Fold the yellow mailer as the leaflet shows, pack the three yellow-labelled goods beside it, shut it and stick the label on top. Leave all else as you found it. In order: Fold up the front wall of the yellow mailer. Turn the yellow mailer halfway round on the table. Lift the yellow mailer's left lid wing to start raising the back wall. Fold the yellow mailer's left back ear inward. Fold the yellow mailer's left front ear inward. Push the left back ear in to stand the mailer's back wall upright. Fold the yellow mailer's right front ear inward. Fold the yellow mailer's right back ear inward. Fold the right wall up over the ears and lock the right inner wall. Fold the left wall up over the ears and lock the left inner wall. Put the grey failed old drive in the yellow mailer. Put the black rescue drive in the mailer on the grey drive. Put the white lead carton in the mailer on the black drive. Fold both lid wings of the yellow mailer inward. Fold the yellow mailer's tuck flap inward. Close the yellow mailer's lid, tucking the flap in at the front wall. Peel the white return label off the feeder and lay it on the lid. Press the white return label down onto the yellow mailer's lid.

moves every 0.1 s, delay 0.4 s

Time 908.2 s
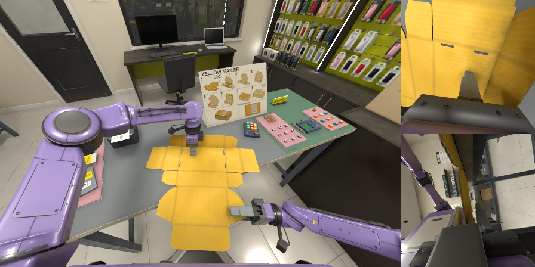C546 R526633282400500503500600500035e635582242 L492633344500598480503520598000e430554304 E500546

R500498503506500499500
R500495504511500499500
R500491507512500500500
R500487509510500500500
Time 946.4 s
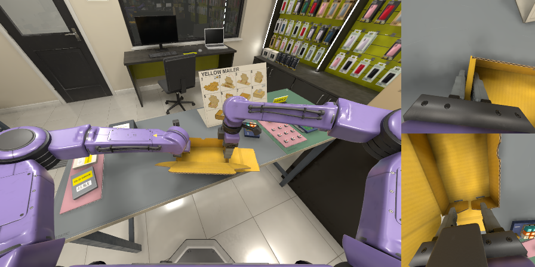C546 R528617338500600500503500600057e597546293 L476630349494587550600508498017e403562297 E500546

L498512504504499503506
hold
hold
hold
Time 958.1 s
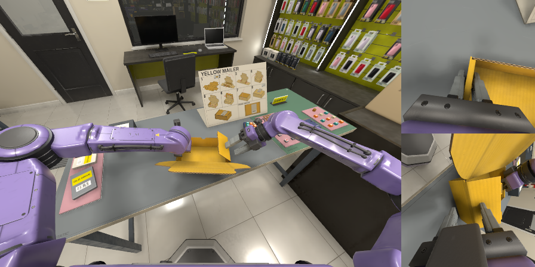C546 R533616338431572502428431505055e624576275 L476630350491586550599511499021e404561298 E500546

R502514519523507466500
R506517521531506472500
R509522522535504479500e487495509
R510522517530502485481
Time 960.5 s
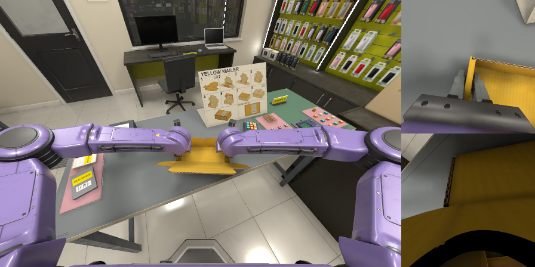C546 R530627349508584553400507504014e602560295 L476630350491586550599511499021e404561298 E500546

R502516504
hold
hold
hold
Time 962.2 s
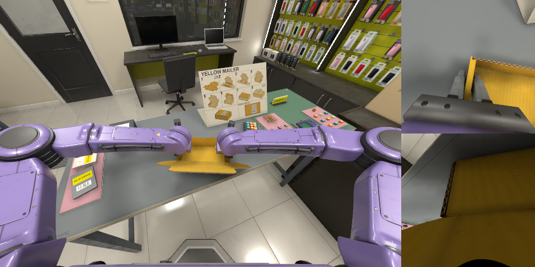C546 R531629348510586550401509504018e602561296 L477629351491586550599511499020e405561298 E500546

R502513505504500498506
hold
R502513505504500498508
R502514505
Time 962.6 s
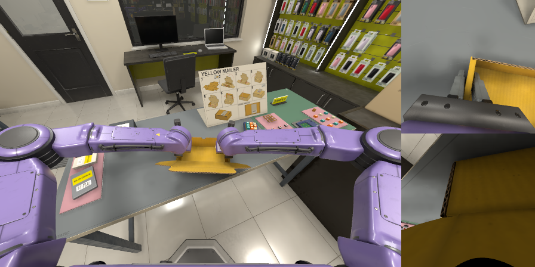C546 R531629348511586549401510505017e602561296 L477629351491586550599511499020e405561298 E500546

hold
R501515505
R501516504
hold
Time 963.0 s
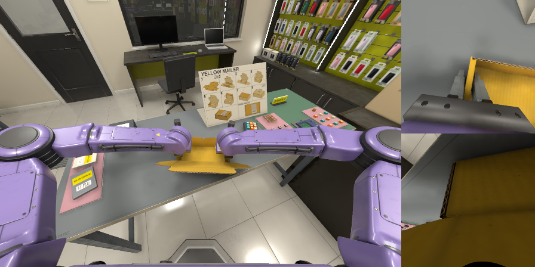C546 R531630348511586549401510505017e602561296 L477629351491586550599511499020e405561298 E500546

hold
R501515504504500498508
hold
hold
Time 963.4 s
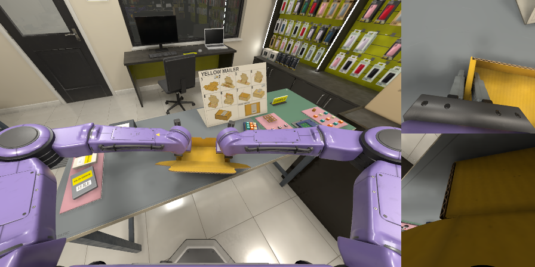C546 R531630348511586549401510505017e601561296 L477629351491586551599511499020e404561298 E500546

hold
hold
R500502503500500500500
hold
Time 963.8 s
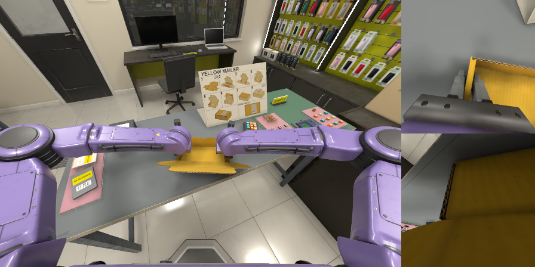C546 R531630348511586549401510505017e601561296 L477629351491586550599511499020e404561298 E500546

hold
R500502503501500499500
hold
R500501502500500500500
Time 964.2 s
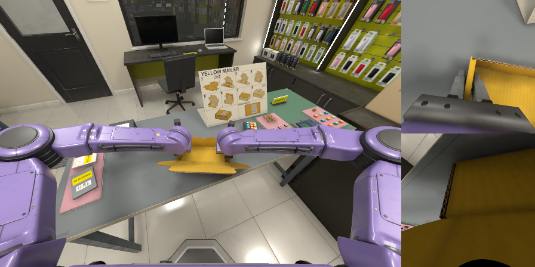C546 R531630347510587548401509505017e602560296 L477629350491586550599511499021e405561298 E500546

hold
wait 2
R500503502501500499510
R501509503503500498505
R501515504505499497500
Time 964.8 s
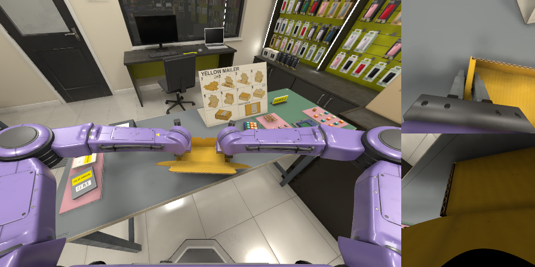C546 R531630347510587548401509505017e602560295 L477629350491586550599511499021e404561298 E500546

R501516504505499497500
R500516503
hold
hold
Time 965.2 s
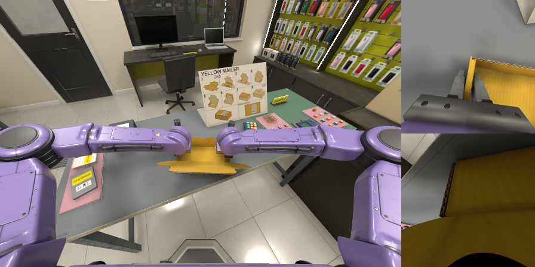C546 R531630348511586549401509505022e602560296 L477629350491586550599511499021e404561298 E500546

R501515504
hold
hold
R502514504506501498496
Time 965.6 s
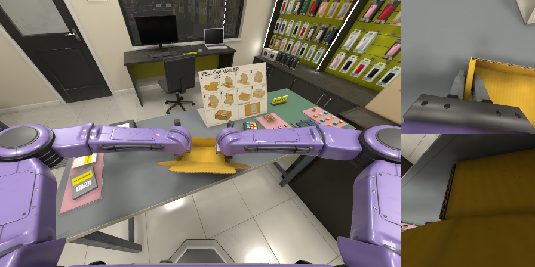C546 R531630348511587549401510504022e601560296 L477630351491586551599511499021e404561298 E500546

R503514504
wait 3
R502514504506500499496
hold
R502514504506500498496
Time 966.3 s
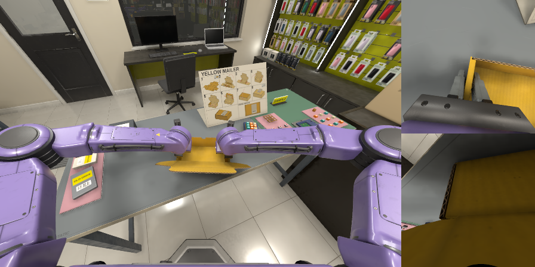C546 R531630348511587548401511504022e601560296 L477629351491586550599511499021e405561298 E500546

R502514504506500498500
hold
hold
R500505504506500497519
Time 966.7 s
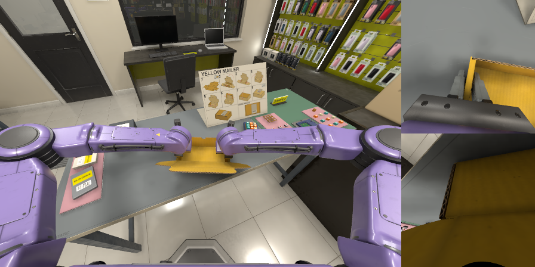C546 R531630348511587548401510505017e601560296 L477629351491586550599511499021e405561298 E500546

R497496504506500499500
R496492505506500505500e508502495
R496491504506500511500
R499493503504500510500
hold
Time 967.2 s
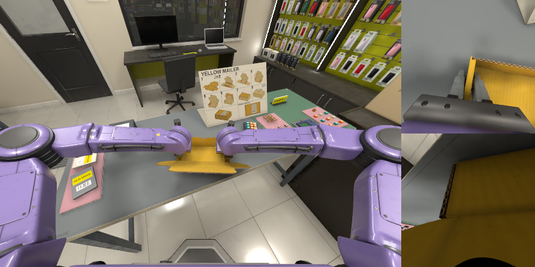C546 R531630348512587548401510505036e601560296 L477629350491586550599511499021e405561298 E500546

hold
hold
hold
hold
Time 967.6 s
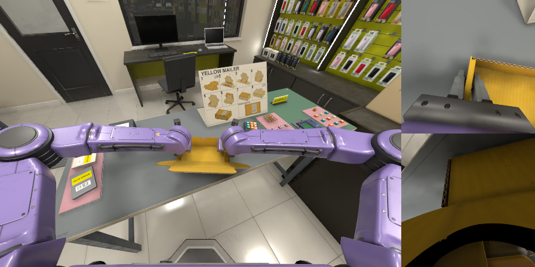C546 R530626348502585552400500505036e605560293 L476629350491586550599511499021e404561298 E500546

R500502502
R500503502
R499503502
R499503501
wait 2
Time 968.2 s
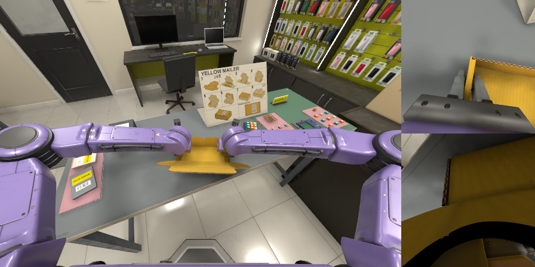C546 R530626348502585553400499505036e606560292 L477629350491586550599511499021e404561297 E500546

hold
L500503504504500501515
L502497504503500499500
L503494504503501493500
L502492503502501488500
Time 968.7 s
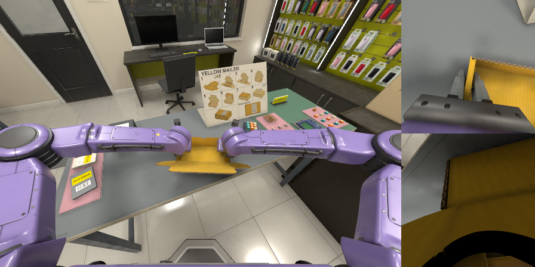C546 R530627348502585553400499505036e605561293 L477629350491586550599511499021e404561297 E500546

L500494500502501489500
hold
hold
hold
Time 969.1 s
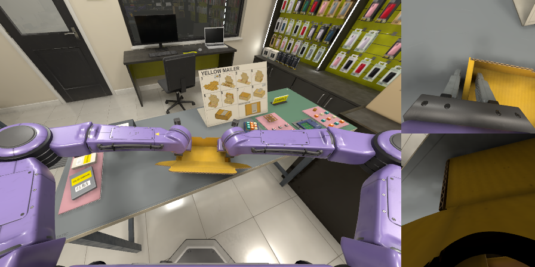C546 R530627348502585553400499505036e605560292 L477628350493586551600508499036e404560296 E500546

hold
L500500500
hold
L500500499
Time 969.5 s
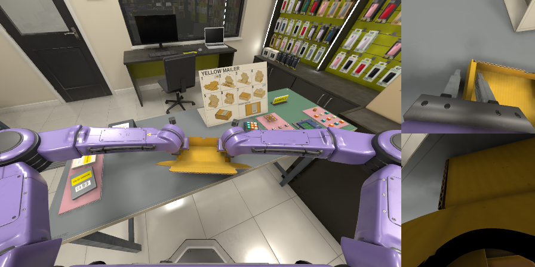C546 R530627348502585553400499505036e606560292 L478626350502585553600499498036e399562294 E500546

L499500498
hold
L499499498
R500500500
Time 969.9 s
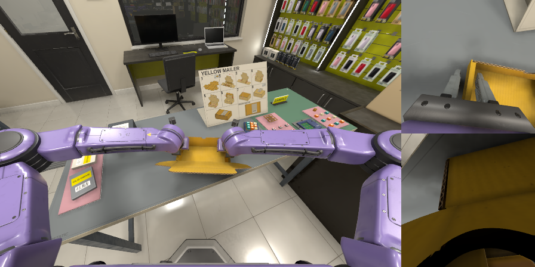C546 R530627348502585553400499505036e605560292 L477626350502585553600499498036e399561294 E500546

hold
hold
R501490500 L500484500e498496498
R501479500 L499467500e497489495
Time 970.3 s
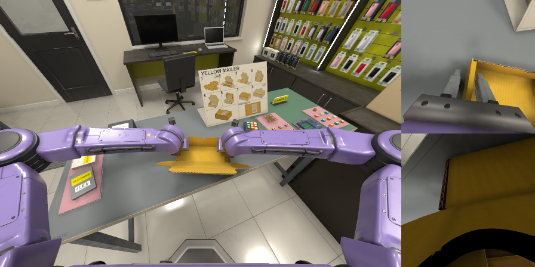C546 R530627348502585553400499505036e605560292 L477626350502585553600499498036e399561293 E500546

R502466499 L490452496499499499500
R505461497499502501500 L478451489497497498500
R510459494495512507500e509485487 L460463482493493497500
R516462489491524513500 L446480476490489495540
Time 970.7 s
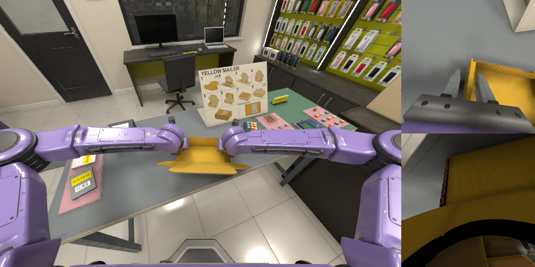C546 R530626348502585553400499505036e606560292 L477625349502585553600499498036e399561293 E500546

R524469484487534518500 L437495473487487494540e457511456
R529475480485539519500 L435501471486486494540e459517453
R533481477484542518500 L434504470486485495518
R535485475484543516500 L435505470486485496500
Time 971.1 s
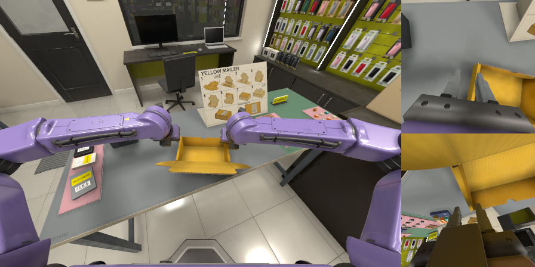C546 R532611347502587550401495513036e607554288 L468608345502587549600496503036e392555286 E500546

R536487475484544513500 L435506471486485496500
R536489474484545511500e514496477 L435506471486485497500
R535490474483546508500 L435507471486484498500
R535490475483545506500 L435507471486484498500
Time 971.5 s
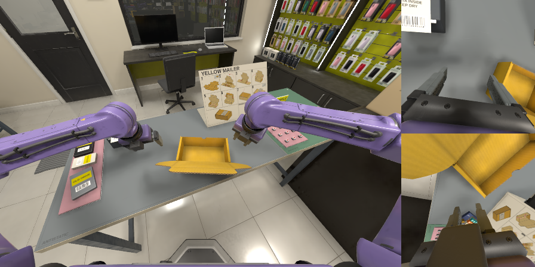C546 R543602339501594533422480559036e614550280 L445607335502594535597490522093e377560269 E500546

R531491479485539504500 L435507471486484499500
R524494483488531502500 L435507470487485499500
R514497490493518500500 L435507470488486500500
L436507471490489501500
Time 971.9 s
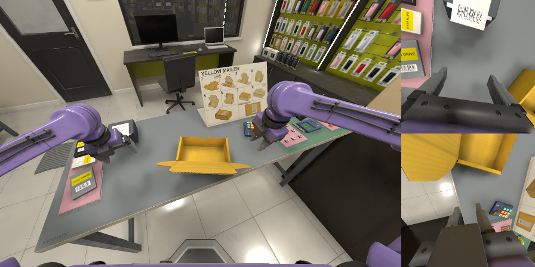C546 R556598330500599513469488594036e620549271 L421609324501598519591491541093e369567252 E500546

R501500499499502499500 L444506475493493501500
L456505481
L474503488
R501500500
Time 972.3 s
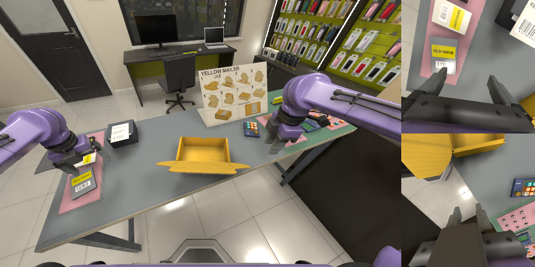C546 R563596325499600500503500600036e622547265 L398611314501600504582497558093e366576238 E500546

hold
hold
hold
hold
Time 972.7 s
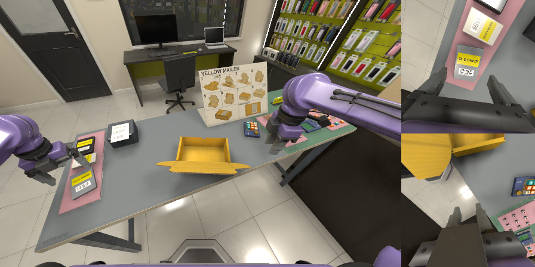C546 R563596324500600500504500600036e622547265 L384613307501600500579499561093e367582229 E500546

hold
R500500499
R501498498
hold
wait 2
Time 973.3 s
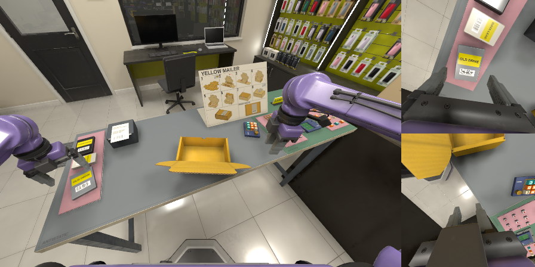C546 R563595324500600500504500600036e622546265 L384613307500600500579500561093e367582229 E500546

hold
L499511501
L499523502
L498535502
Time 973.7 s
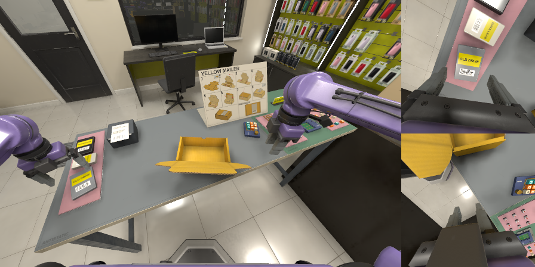C546 R564595324500600500504500600036e622546264 L384613307500600500579500561093e367582229 E500546

L499538502
L499534501
L500527500
L500516499
hold
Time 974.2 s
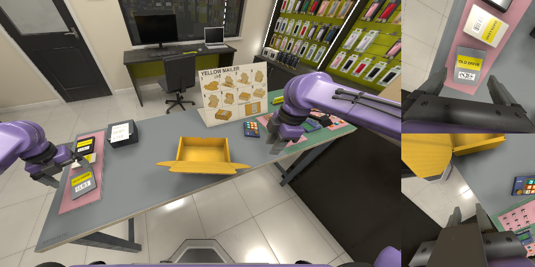C546 R564595324500600500504500600036e622546264 L383620308500600500579500561093e367584228 E500546

hold
L501500500500500500497
hold
hold
